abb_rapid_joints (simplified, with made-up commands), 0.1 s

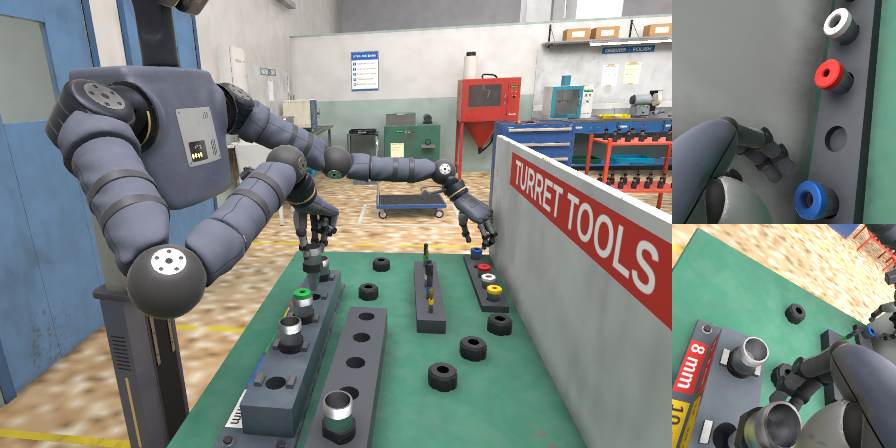R joints 47 31 -65 127 58 -74 3, 350 15 176, 0 -1 -100, 18 98 -1, 31, tips 14 20 124, 23 66 125, 6 66 126, -10 43 56, -22 42 51. L joints 50 34 -27 40 66 -54 -65, 701 433 69, 17 20 -96, -77 64 0, 45, tips 15 -17 124, 24 -77 125, 6 -77 125, -10 -40 66, -22 -39 60. Torso joints 812. Base. Camera 646 -811 494, -27 92 -29, 96 27 -4
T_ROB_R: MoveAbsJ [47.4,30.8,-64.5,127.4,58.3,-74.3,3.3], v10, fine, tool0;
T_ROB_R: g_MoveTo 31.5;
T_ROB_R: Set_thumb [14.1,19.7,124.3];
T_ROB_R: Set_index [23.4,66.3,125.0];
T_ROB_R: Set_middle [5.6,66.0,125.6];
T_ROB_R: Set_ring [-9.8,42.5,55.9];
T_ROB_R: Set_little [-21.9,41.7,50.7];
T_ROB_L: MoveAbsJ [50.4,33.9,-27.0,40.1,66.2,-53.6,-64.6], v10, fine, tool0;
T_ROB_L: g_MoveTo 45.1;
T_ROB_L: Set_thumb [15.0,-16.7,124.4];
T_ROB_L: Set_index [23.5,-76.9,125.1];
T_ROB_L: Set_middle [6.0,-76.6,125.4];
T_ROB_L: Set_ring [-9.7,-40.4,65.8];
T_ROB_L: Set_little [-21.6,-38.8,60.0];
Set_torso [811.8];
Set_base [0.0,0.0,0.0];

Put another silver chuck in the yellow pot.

T_ROB_R: MoveAbsJ [47.4,30.3,-64.9,127.0,59.4,-73.6,1.4], v50, fine, tool0;
T_ROB_R: g_MoveTo 16.8;
T_ROB_R: Set_thumb [15.7,45.6,117.4];
T_ROB_R: Set_index [21.9,55.4,121.8];
T_ROB_R: Set_middle [5.4,52.0,120.0];
T_ROB_R: Set_ring [-9.8,42.7,55.6];
T_ROB_R: Set_little [-21.6,41.7,50.7];
T_ROB_L: MoveAbsJ [50.3,34.0,-27.0,40.4,66.2,-53.6,-64.5], v20, fine, tool0;
T_ROB_L: g_MoveTo 44.9;
T_ROB_L: Set_thumb [14.9,-16.9,124.4];
T_ROB_L: Set_middle [6.0,-77.1,125.4];
T_ROB_L: Set_ring [-9.8,-40.4,65.6];
T_ROB_L: Set_little [-21.3,-38.6,59.4];
